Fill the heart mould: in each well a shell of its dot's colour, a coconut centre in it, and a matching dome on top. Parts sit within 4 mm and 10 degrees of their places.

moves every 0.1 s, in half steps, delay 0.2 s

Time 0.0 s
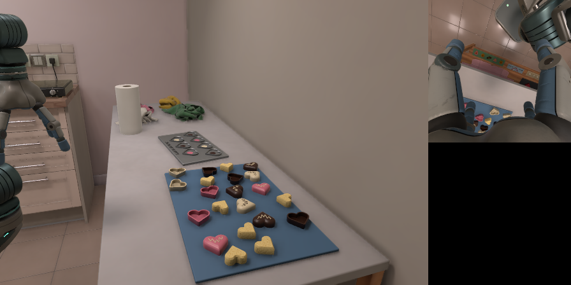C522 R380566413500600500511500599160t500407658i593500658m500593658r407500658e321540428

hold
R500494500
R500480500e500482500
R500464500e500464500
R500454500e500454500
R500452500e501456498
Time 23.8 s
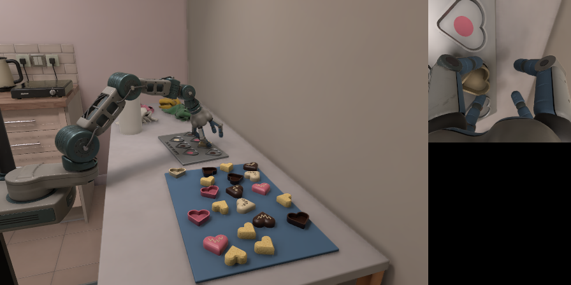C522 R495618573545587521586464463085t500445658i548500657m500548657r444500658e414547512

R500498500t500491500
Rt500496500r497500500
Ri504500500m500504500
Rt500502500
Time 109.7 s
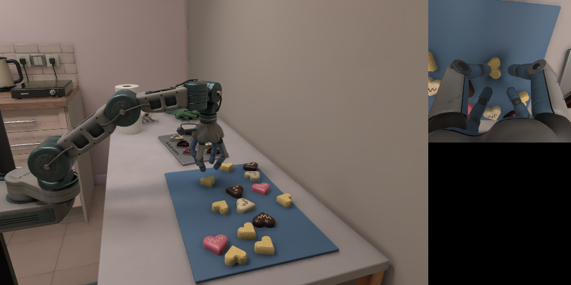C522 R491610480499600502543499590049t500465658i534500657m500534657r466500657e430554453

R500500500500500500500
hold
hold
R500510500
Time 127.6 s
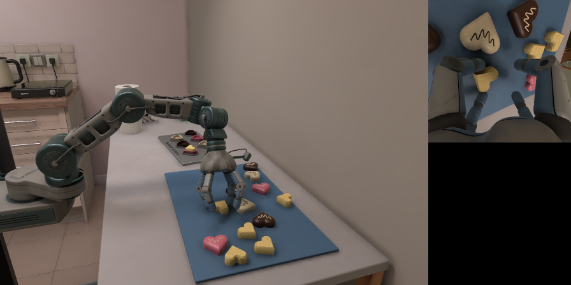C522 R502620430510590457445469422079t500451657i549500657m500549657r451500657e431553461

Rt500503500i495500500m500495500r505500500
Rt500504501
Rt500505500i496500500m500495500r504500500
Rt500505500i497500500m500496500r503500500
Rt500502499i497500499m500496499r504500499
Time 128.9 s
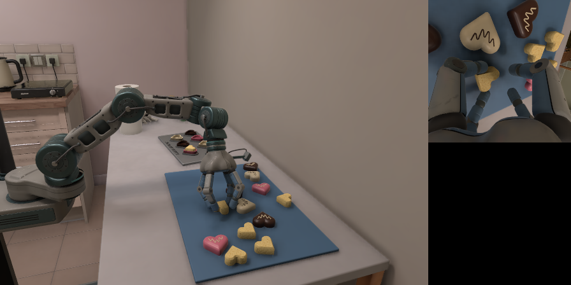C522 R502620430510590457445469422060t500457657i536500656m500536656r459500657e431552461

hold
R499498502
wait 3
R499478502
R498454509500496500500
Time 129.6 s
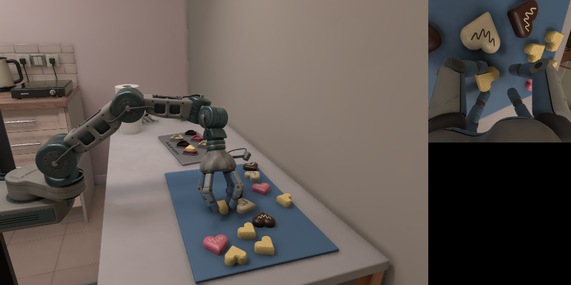C522 R502620430510590457445469422060t500457657i536500656m500536656r458500657e431552461

R494440535500480500500
R488442561499464502500
R481456584499452502500
R478474600500444500500
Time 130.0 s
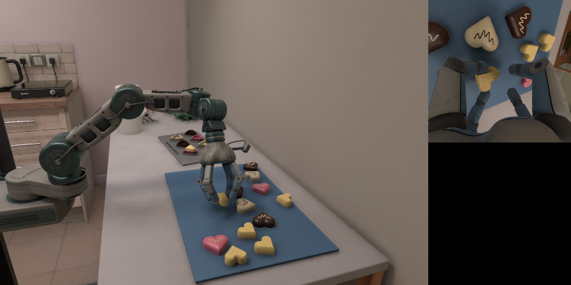C522 R502614431511590457447469421060t500457657i536500656m500536656r458500657e429549463

R475488607502440501500
R475494607502440501500
R477500611502440501500
R475502610502440501500e454486492
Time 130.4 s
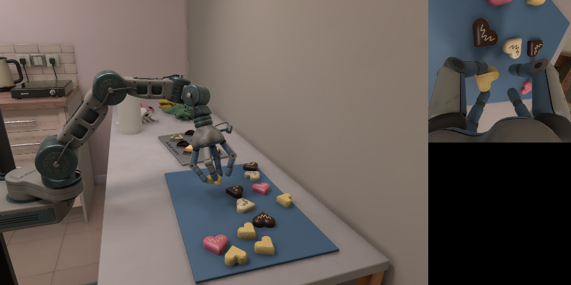C522 R498606452527589465484468407060t500457657i536500656m500536656r458500657e415539464

R475500607502442501500
R475500607502442501500
R475500610502440501500
R472500610503440500500
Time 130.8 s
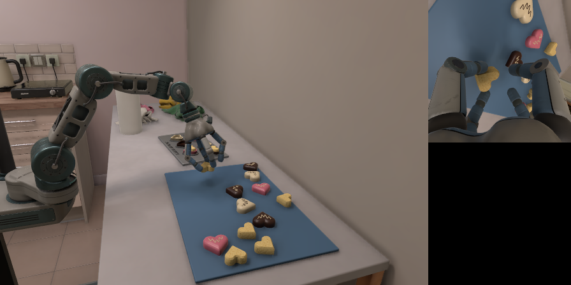C522 R493606476539590479525468409060t500457657i536500656m500536656r459500657e405535463

R469500608503442500500
R469500608502442501500
R471500609502440501500
R471500609502440501500
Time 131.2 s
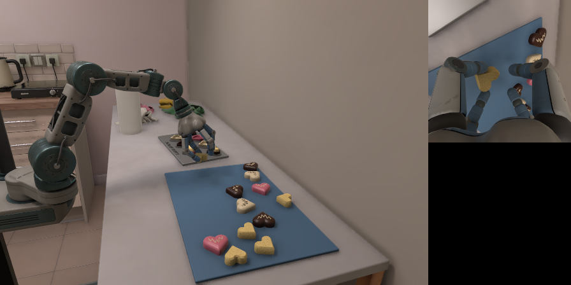C522 R488606496544590495557468424060t500457657i536500656m500536656r459500657e400533464

R468500606502442501500
R466500608502442501500
R466500605502442501500
R466500605500442500500e520518532
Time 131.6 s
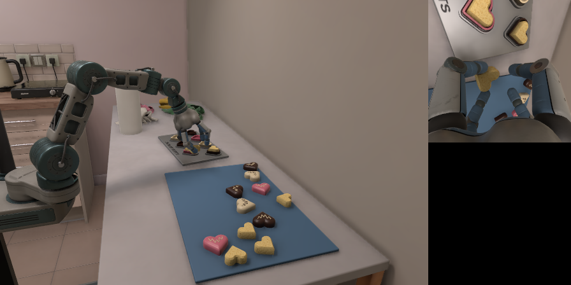C522 R481606522541590516586469459060t500457657i536500656m500536656r459500657e400533468

R465500607500442500500e521520537
R465502604502442501500e527524539
R465506597502446501500
R470512582502452501500
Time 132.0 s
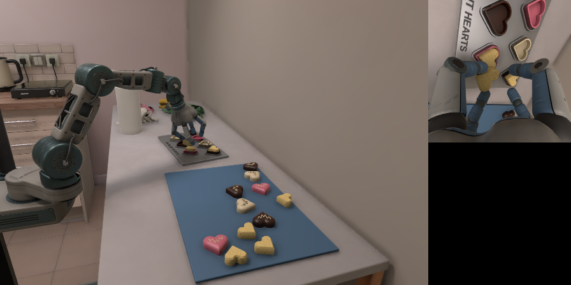C522 R473606545530590531595469498060t500457657i536500656m500536656r459500657e403536475

R477522562503464500500
R487528537503478500500
R496518515
R499506504500498500500
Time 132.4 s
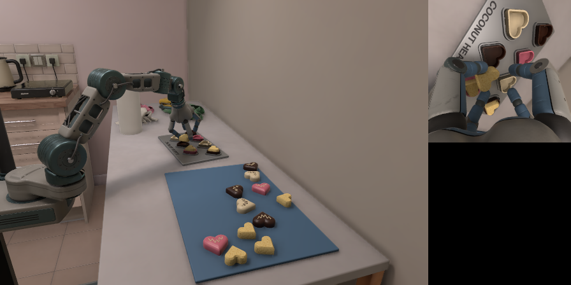C522 R466609563518590539590469530060t500457657i536500656m500536656r459500657e408541483

R499500502500500500500
hold
hold
R495502512
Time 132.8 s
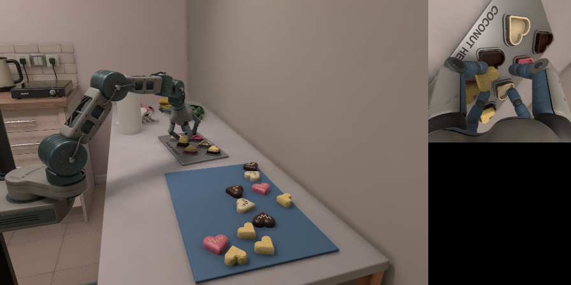C522 R465611565516590540589469534060t500457657i536500656m500536656r459500657e409542485

R492504525502502501500
R490508536
R492512535500502500500
R492516525
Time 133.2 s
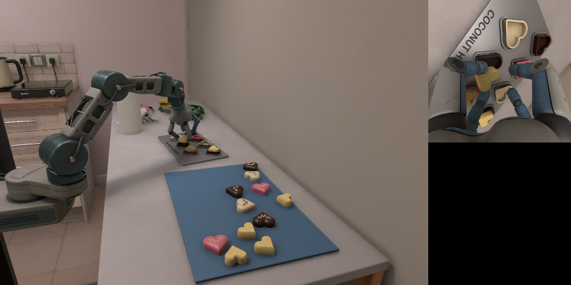C522 R464612569516590541589469533060t500457657i536500656m500536656r459500657e410542486

R495518512500502500500
R499516502
R500512500
R500508500
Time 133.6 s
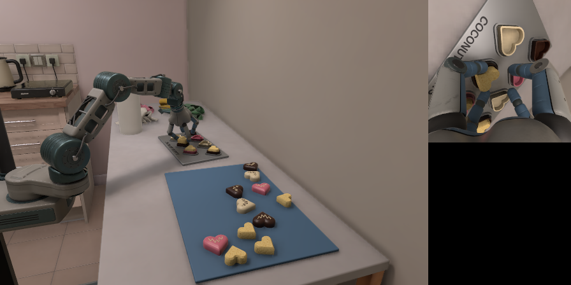C522 R463615573516590540590470532060t500457657i536500656m500536656r459500657e410544490

hold
hold
hold
R500500503t500503500r505499499
Rt500501500r502500500
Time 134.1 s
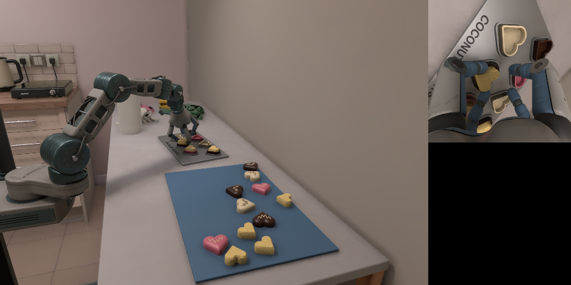C522 R463617573516590541590469531060t500457657i536500656m500536656r459500657e410544490

R500500503t500499500i501500500m500501500r499500500
R502498501t500497500i504500500m500504500r497500500
Rt500495500i506500500m500506500r495500500
R500498500t500494500i510500501m500510501r493500500
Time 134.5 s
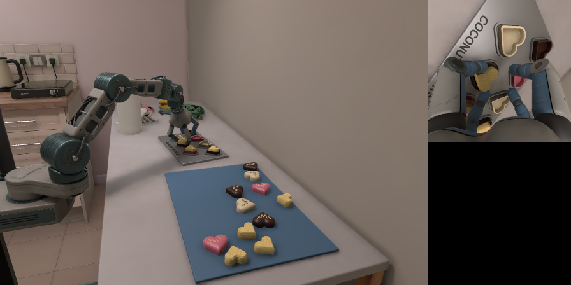C522 R463617573516590541590469532061t500456658i536500656m500536656r457500657e410544491

Rt500497500i509500501m500509501r496500500
R500498500m500507501
Rt500501500
hold
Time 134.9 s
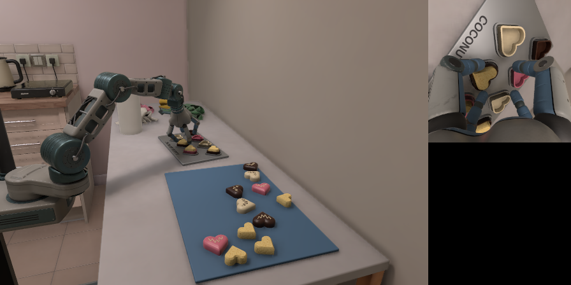C522 R463616574516590541590469532076t500450658i546500657m500546657r452500657e410544491

hold
R501478496498502499500i501500500m500501500
R504458485498504499500
R513452454501514498500
R524464416502524501500t500499500i501500500m500501500r499500500
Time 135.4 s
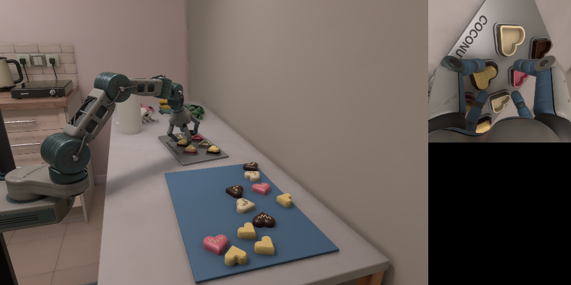C522 R464615573517590540590469531078t500451658i548500657m500548657r452500657e410544491

R533480389502530501500
R534492379500534500500e477480425
R535498375500536497500
R535498372501536498500
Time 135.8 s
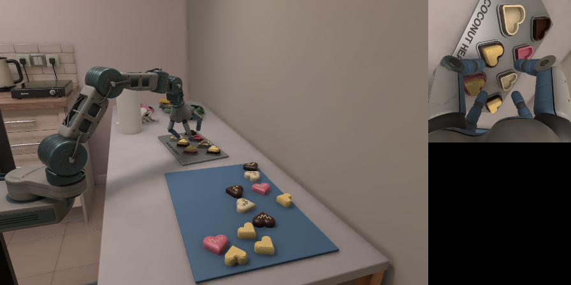C522 R467607561522590538593469520079t500451658i549500657m500549657r451500657e406538480

R535500372500536500500
R536502374500536500500
R535500375500536500500
R534498374498536499500
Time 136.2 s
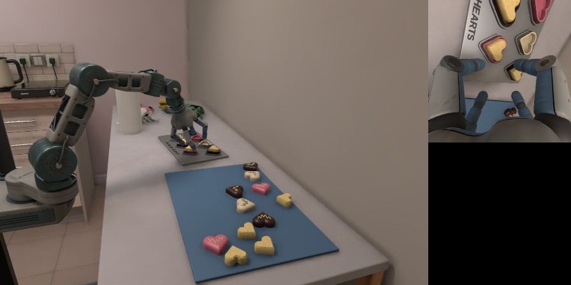C522 R476607532533589532594468492080t500450658i549500657m500549657r451500657e401534465

R534498374498536499500
R534500374500536500500
R534500374500536500500
R534500374500536497500e492502459
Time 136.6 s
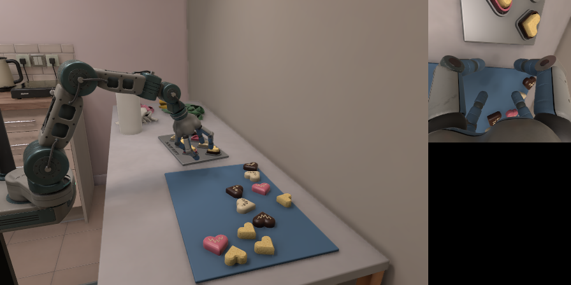C522 R482607508540589523590467471080t500450658i549500657m500549657r451500657e397531455

R532500375500536497500e495504462
R532500372498536499500e500504466
R534500374498536499500
R532500372498536499500
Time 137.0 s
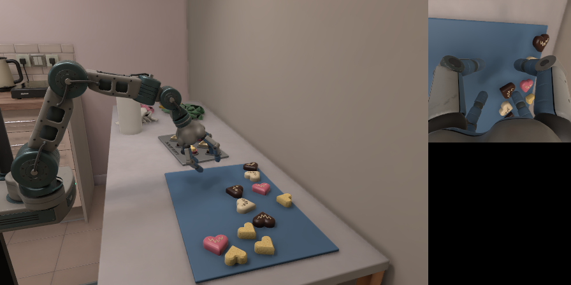C522 R490607478546588511577467446080t500450658i549500657m500549657r451500657e395531446

R529498373500538497500
R531498374500536497500
R531500374498536499500
R529500373498536499500
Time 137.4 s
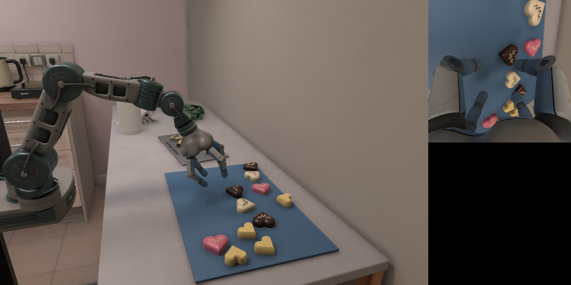C522 R497607451548588499560466428080t500450658i549500657m500549657r451500657e397532440

R531500374500536497500
R531498374500536497500e536528470
R529498373498536499500
R528500374498536499500
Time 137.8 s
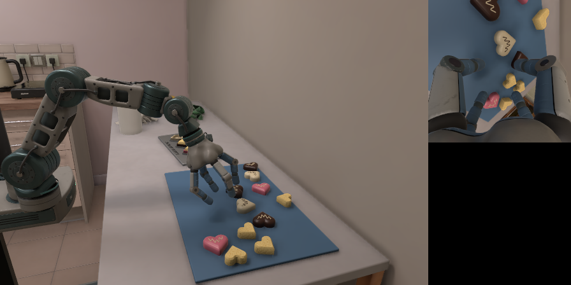C522 R503607424547587486540466415080t500450658i549500657m500549657r451500657e402535435

R526506386497534497500
R523512402497530497500
R517520428498522499500
R509526455498512499500
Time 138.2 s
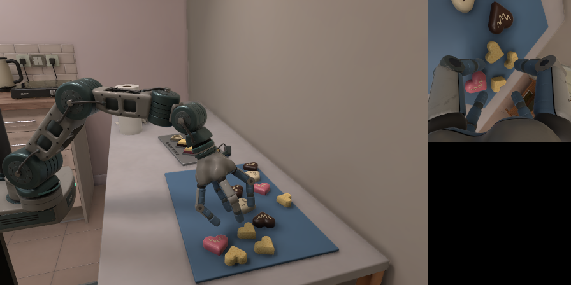C522 R508606401543587476519466408080t500450658i549500657m500549657r451500657e411542429

R504520483
R501508496498502499500
hold
hold
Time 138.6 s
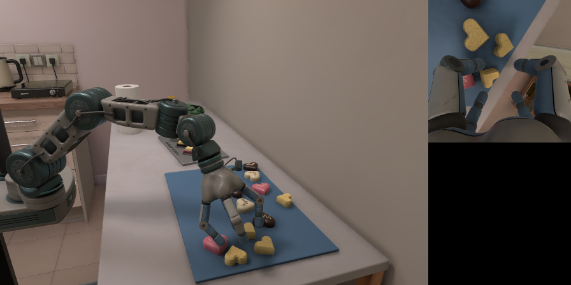C522 R511611387539587470506465407080t500450658i549500657m500549657r451500657e417547426

hold
R502502486
R503506471
R504520461
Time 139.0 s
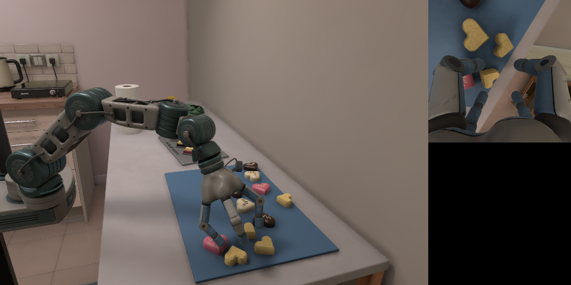C522 R511611387540587469506464407080t500450658i549500657m500549657r451500657e417547426

R503532466
R502534479
R501532493
R500518500
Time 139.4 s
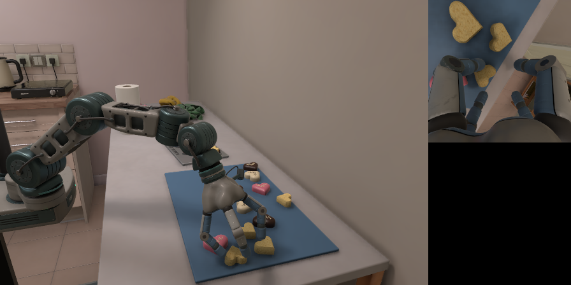C522 R512615380539587469506464407080t500450658i549500657m500549657r451500657e419550423

hold
hold
Rt500501500m500499500r501500500
Rt500504499i495500499m500494499r506500499
Rt500505500i496500500m500496500r505500500
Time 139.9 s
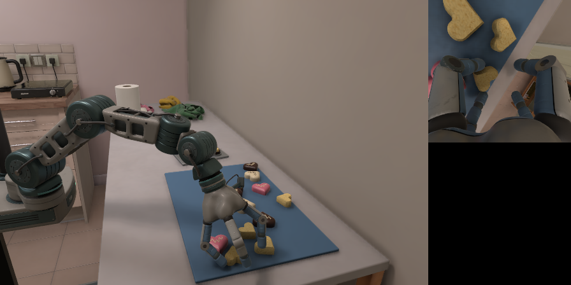C522 R512619379540587469506464407080t500450658i549500657m500549657r451500657e419551422

Rt500505500m500495500r505500500
Rt500504501i497500501m500496501r504500501
Rt500504500i496500500r503500500
Rt500502500i498500500m500498500
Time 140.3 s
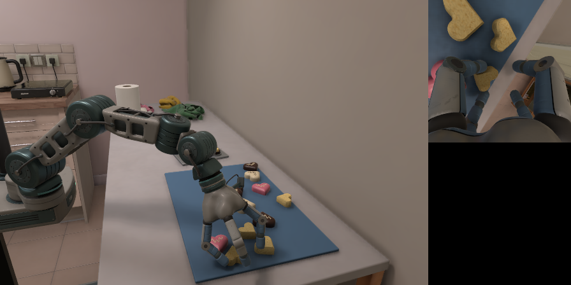C522 R512619379540587469506464407070t500456657i545500657m500544657r456500657e419551422

Rt500503498i496500499m500495498r506500498
hold
Rt500505499i495500499m500495499r508500498
Rr507500499
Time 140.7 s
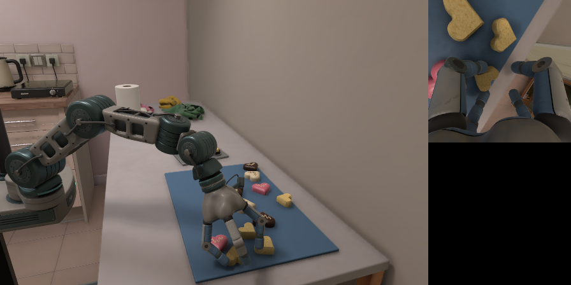C522 R512619379540587469506464407064t500457657i541500657m500540657r458500657e419551422

hold
hold
hold
R500478503
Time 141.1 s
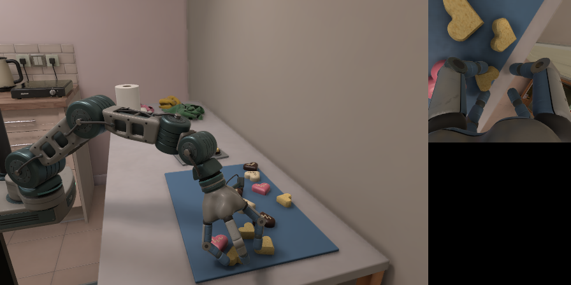C522 R512619379540587469506464407059t500458657i538500656m500536656r458500657e419551422

R499454510500498500500
R496440539500490500500
R492440569500480500500r506500499e466466518
R488454600500472500500m500501500r505500499e455462525
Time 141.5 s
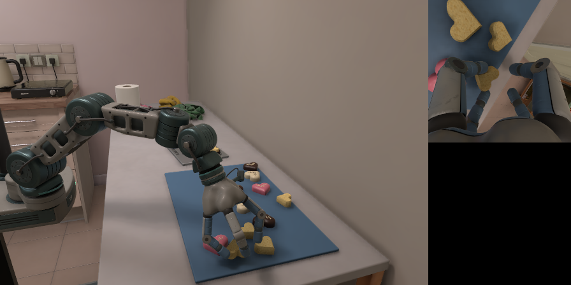C522 R512613381540587470507464407059t500458657i538500656m500536656r458500657e418549423

R484472618500466500500i501500500
R485490629500462500500t500503499
R484498630502462501500
R482500629502464501500
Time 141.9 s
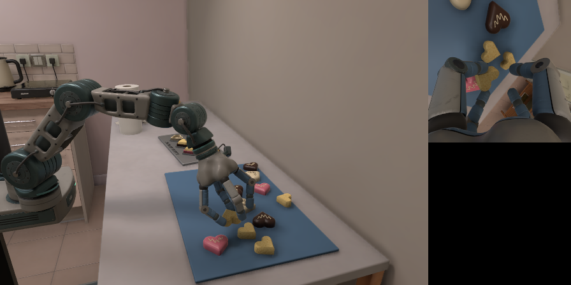C522 R510606399545586477523464410060t500458657i538500656m500537656r458500658e410542428

R484500630502464501500t500504499i499500500m500499500r507500498
R484500630502462501500
R484500628502462501500
R484500628500462500500i499500500e488498524
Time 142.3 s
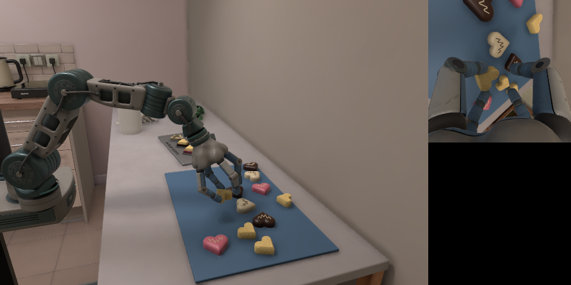C522 R506605430550586492549464421060t500458657i538500656m500537656r458500657e403536434

R482500629500464500500
R481500628502464501500
R482500629502462501500
R481502628502462501500
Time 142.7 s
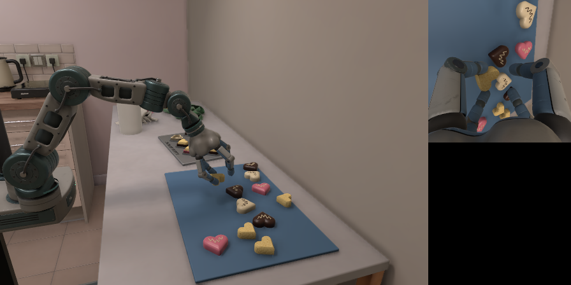C522 R502605457550586505568464437059t500458657i537500656m500536656r459500657e401534440

R479500627500464500500
R481500628500464500500
R479500629502464501500
R481500628502462501500
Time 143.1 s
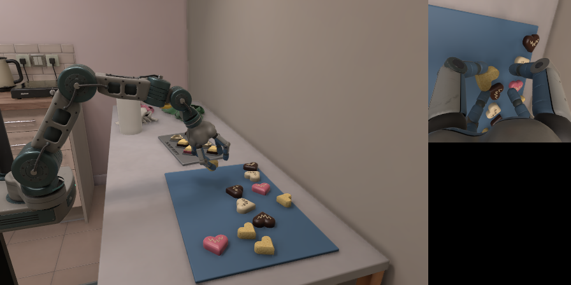C522 R499605481547587517581464454059t500458657i537500656m500536656r459500657e401534447

R479500627500462500500
R479500627500462500500e527522546
R478500628500464500500
R479500627503464500500
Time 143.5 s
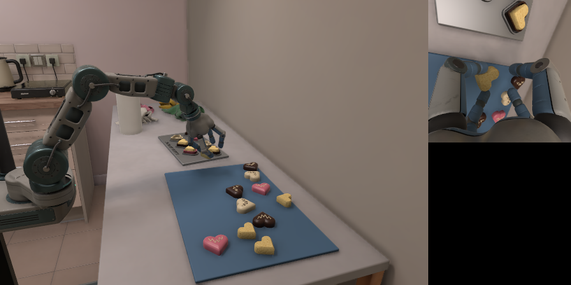C522 R495605508541587528591465478059t500458657i537500656m500536656r459500657e405535457

R477500630503462500500
R478500628500462500500
R478500625500464500500
R480506617500466500500
